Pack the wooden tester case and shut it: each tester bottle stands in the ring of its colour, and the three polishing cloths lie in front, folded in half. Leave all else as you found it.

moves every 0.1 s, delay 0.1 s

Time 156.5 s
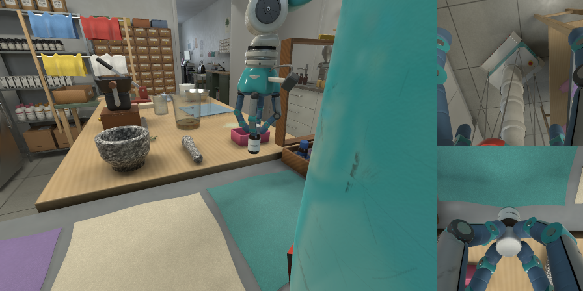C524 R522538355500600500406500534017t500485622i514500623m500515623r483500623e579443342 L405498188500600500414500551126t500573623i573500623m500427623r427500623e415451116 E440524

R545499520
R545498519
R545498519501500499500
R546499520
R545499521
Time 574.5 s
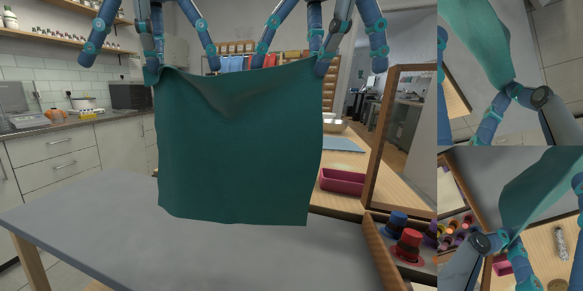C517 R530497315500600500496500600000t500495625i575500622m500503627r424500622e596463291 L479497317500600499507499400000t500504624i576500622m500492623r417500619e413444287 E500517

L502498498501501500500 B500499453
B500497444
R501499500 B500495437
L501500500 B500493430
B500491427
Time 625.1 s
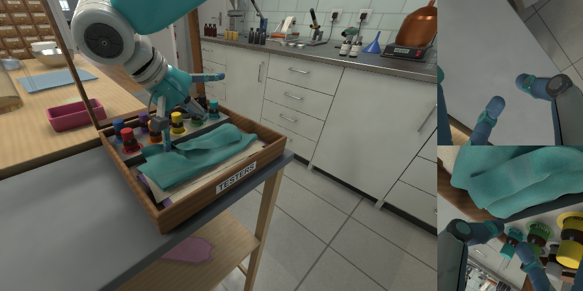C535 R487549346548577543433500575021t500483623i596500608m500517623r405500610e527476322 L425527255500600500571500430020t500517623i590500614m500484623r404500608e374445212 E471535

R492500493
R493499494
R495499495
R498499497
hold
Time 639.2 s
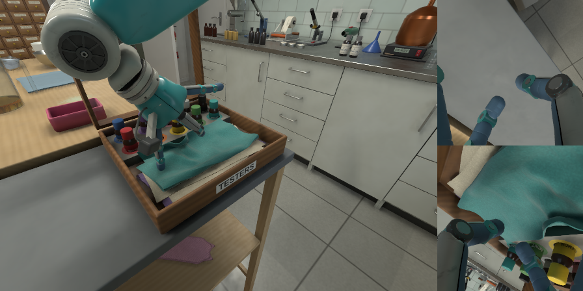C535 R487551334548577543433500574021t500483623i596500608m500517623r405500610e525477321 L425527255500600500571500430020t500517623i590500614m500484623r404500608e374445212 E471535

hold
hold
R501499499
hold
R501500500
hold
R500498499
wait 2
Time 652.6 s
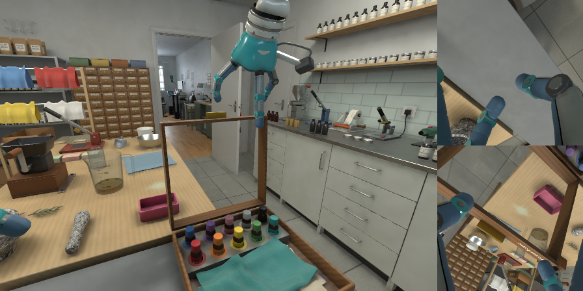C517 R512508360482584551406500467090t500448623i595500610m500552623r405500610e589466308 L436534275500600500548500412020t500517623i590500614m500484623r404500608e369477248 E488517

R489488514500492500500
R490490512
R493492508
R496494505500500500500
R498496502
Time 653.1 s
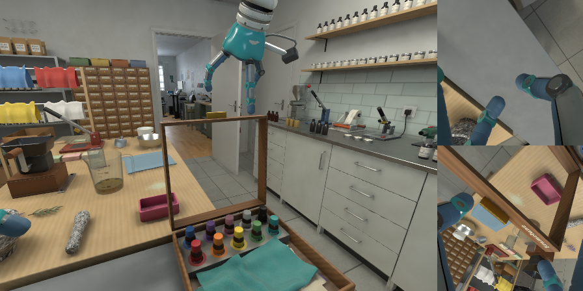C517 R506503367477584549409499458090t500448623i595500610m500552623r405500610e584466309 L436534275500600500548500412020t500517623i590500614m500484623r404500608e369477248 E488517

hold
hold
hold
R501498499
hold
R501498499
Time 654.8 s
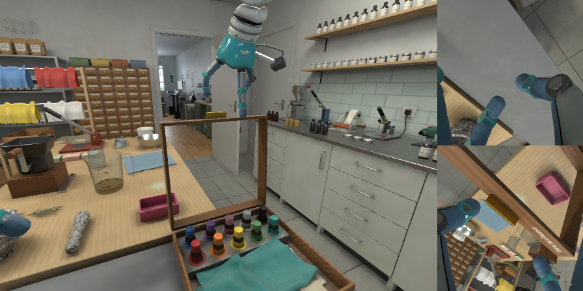C517 R503507374477584548409499458075t500455623i595500610m500543623r406500610e577469310 L436534275500600500548500412020t500517623i590500614m500484623r404500608e369477248 E488517

R492516517m500503500
R493516515
R495516512
R496513508
R498508505
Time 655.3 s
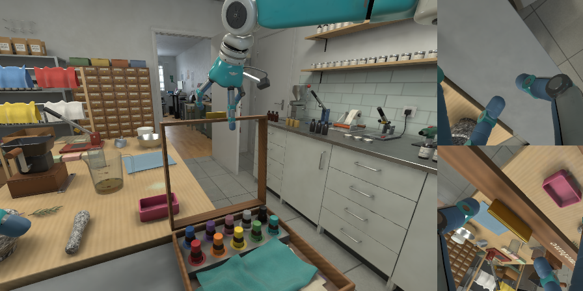C517 R499517384477585548409499458077t500455623i594500610m500545623r406500610e567475311 L436534275500600500548500412020t500517623i590500614m500484623r404500608e369477248 E488517

R499503502
hold
hold
hold
R500499499t500503500m500496500r498500498
R500501499t500508499i500500499m500488499r500500499
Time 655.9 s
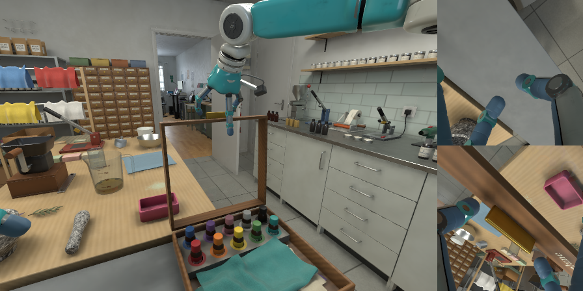C517 R498519385477584548409499458078t500455623i594500610m500545623r406500610e565477311 L436534275500600500548500412020t500517623i590500614m500484623r404500608e369477248 E488517

R499502499t500503500i502500498m500496500r498500498
R499502499t500510498i500500499m500486498r500500499
R500501499t500499500i503500497m500502500r497500497
R500500499m500503501
Ri506500495r494500495
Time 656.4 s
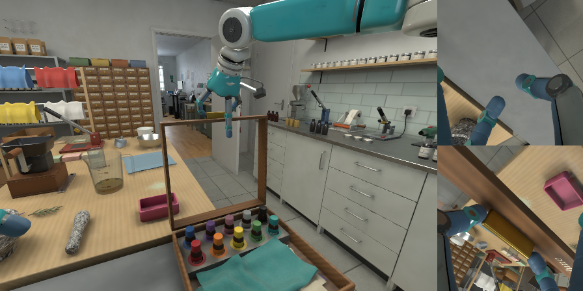C517 R498521386477584548409499458061t500461622i592500612m500536622r408500612e564477311 L436534275500600500548500412020t500517623i590500614m500484623r404500608e369477248 E488517

hold
Ri503500497r497500497
Ri502500498r498500498
hold
Ri503500497r497500497
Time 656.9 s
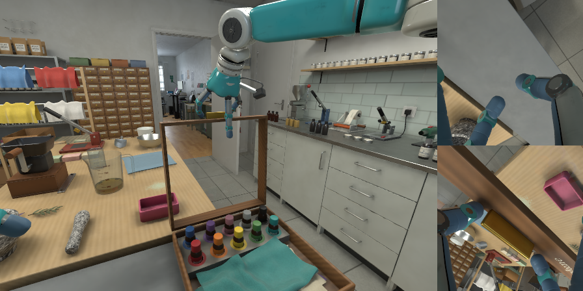C517 R498521386477584548409499458068t500459623i595500610m500540623r405500610e564477311 L436534275500600500548500412020t500517623i590500614m500484623r404500608e369477248 E488517

hold
R500499499
Ri502500498
hold
R500498498
Ri502500498
R500498499t500505500m500495499r498500498
hold
Rm500495500
Rt500499500m500495500r498500498
Rt500501500m500499500
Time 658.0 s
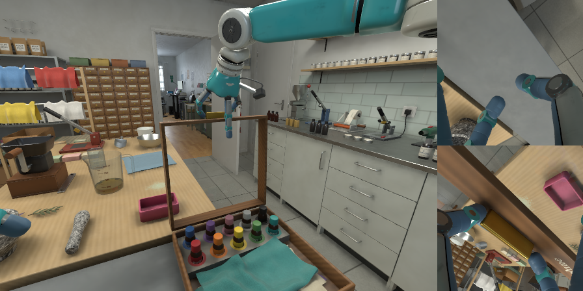C517 R498521386477584548409499458060t500462623i594500611m500536623r406500610e564477311 L436534275500600500548500412020t500517623i590500614m500484623r404500608e369477248 E488517

Rt500507499i502500499m500492498r499500499
Rt500516496i499500501m500481494r501500501
Rt500524492i497500503m500471487r503500503
Rt500524492i495500504m500471487r505500504
Rt500525491i494500504m500469486r506500504
Ri495500504r505500504
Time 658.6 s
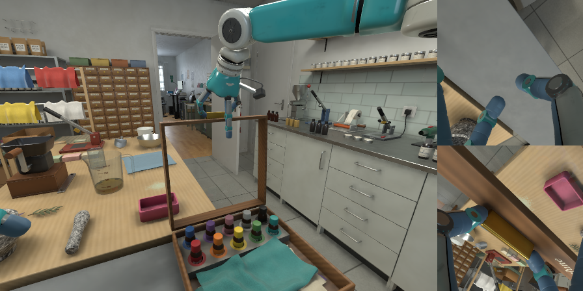C517 R498521386477584548409499458054t500464623i592500613m500531622r409500613e564477311 L436534275500600500548500412020t500517623i590500614m500484623r404500608e369477248 E488517

Ri494500504r504500503
Ri494500504r505500503
Ri496500503r502500501
Ri496500502
Ri498500501r502500501
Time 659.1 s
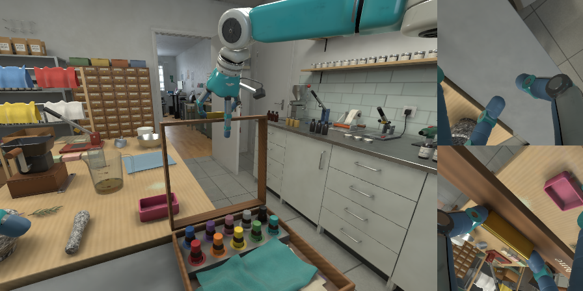C517 R498521386477584548409500458054t500464623i584500618m500531622r417500618e564477311 L436534275500600500548500412020t500517623i590500614m500484623r404500608e369477248 E488517

Ri499500500r504500502
R500498497i498500501m500470487
R501498496i497500501r504500502
R503497494
R504497491i497500501r504500502
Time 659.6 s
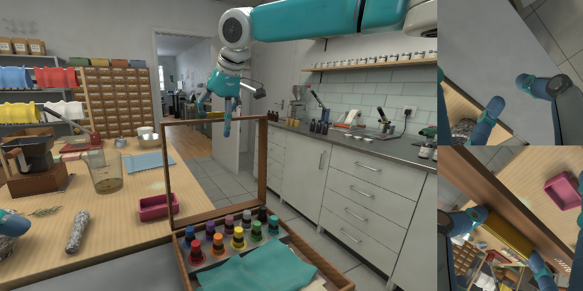C517 R498521385477584549409499458054t500464623i579500620m500531622r420500620e565477311 L436534275500600500548500412020t500517623i590500614m500484623r404500608e369477247 E488517

R505497489t500524492i496500502
R506496487
R507496485
R507497483t500522492m500471487r501500500e519494498
R508497481m500472488
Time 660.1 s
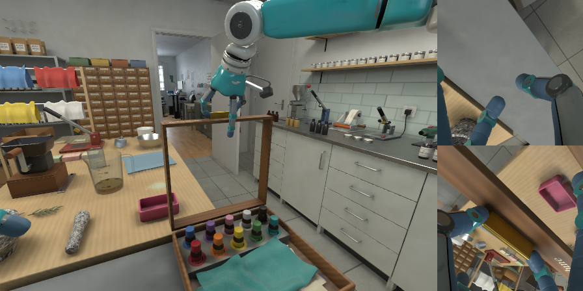C517 R501520378477584549409500458054t500465623i575500622m500532622r424500622e573476311 L436534275500600500548500412020t500517623i590500614m500484623r404500608e369477248 E488517

R509497479t500521493r501500500
R510498479
R510498479
R510499479
R510500479
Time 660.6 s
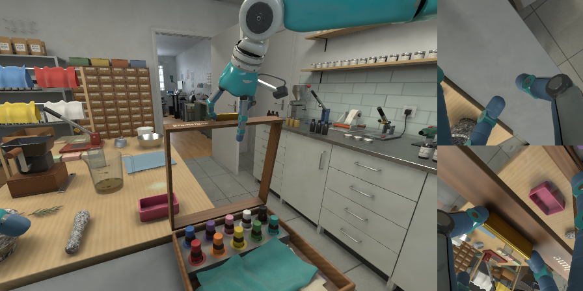C517 R505520369477584549409500458054t500465623i575500622m500532622r425500622e582474310 L436534275500600500548500412020t500517623i590500614m500484623r404500608e369477248 E488517

R509500480
R509500482t500520493m500473489
R508501484
R507501486
R506500488
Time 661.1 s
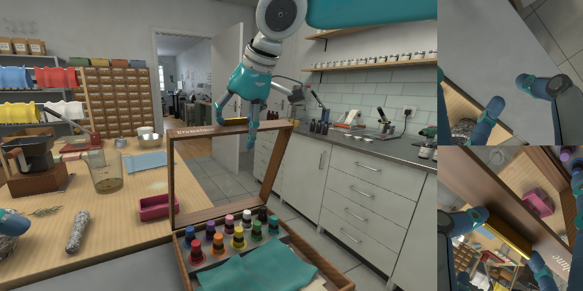C517 R510521359477584549409500458054t500465623i575500622m500532623r425500622e591474308 L436534275500600500548500412020t500517623i590500614m500484623r404500608e369477248 E488517

R505499491
R503499494
hold
hold
hold
R503499495
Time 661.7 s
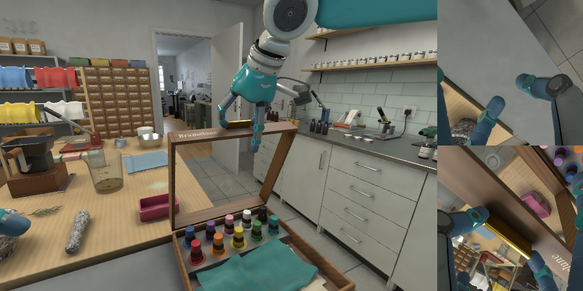C517 R511522357477584549409500458054t500465623i575500622m500532623r425500622e592474308 L436534275500600500548500412020t500517623i590500614m500484623r404500608e369477248 E488517

R504500491
R506501487
R508502484
R510504479
R511506476499500500500e513499495
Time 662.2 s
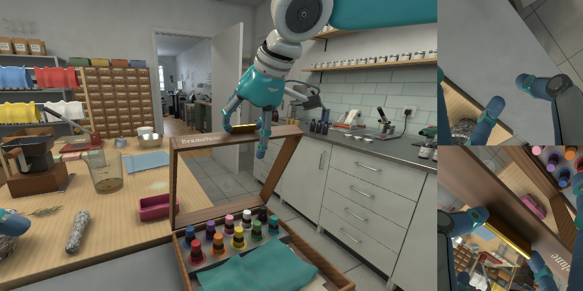C517 R513524352477584549409500458054t500465623i575500622m500533623r425500622e595475307 L436534275500600500548500412020t500517623i590500614m500484623r404500608e369477248 E488517

R512508474e515499494
R513510473
R513511473t500518494m500473489
R513512474
R512513475
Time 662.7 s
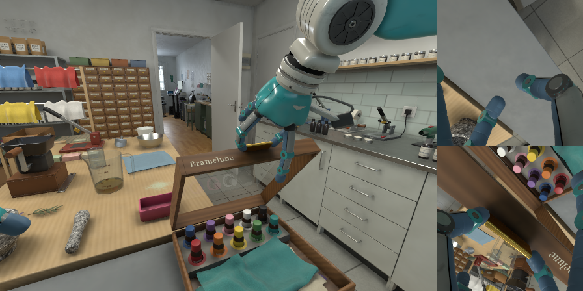C517 R520531337477584549409500458054t500466623i575500622m500533623r425500622e604476303 L436534275500600500548500412020t500517623i590500614m500484623r404500608e369476248 E488517

R512514475t500517495m500473489
R512516476m500474489
R512516477
R512518477
R511519477
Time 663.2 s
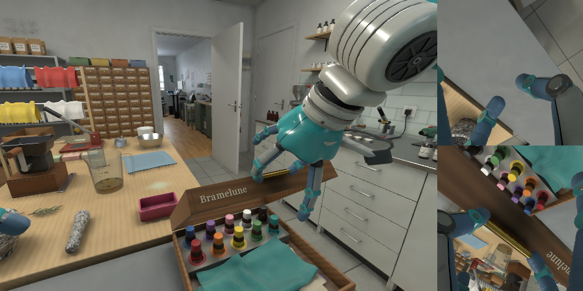C517 R525541326477584549409500458054t500466623i575500622m500534623r425500622e609482301 L436534275500600500548500412020t500517623i590500614m500484623r404500608e369476248 E488517

R511519478
R510520480
R510521481t500515495
R510522481
R509522482499500501500
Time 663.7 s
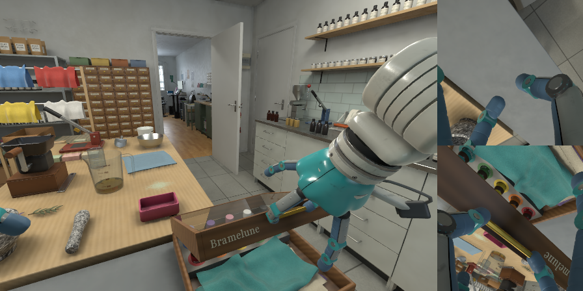C517 R530552317477584549409500458054t500467623i575500622m500534623r425500622e612489299 L436534275500600500548500412020t500517623i590500614m500484623r404500608e369476248 E488517

R508522484
R507522486501500501500e503515494
R506520487e502515494
R506518489501500501500e503515493
R505517490501500501500
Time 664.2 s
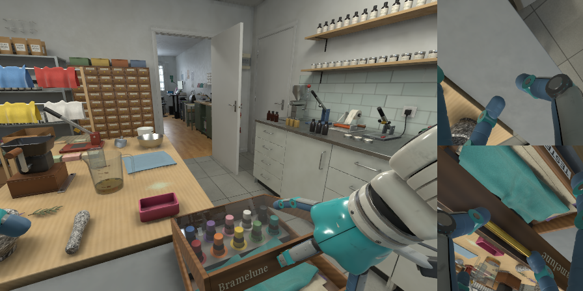C517 R532564311476583550409499458054t500466623i575500622m500534623r425500622e614498295 L436534275500600500548500412020t500517623i590500614m500484623r404500608e369477248 E488517

R504513492
R503508494501500500500
R502504496
R502501497
hold
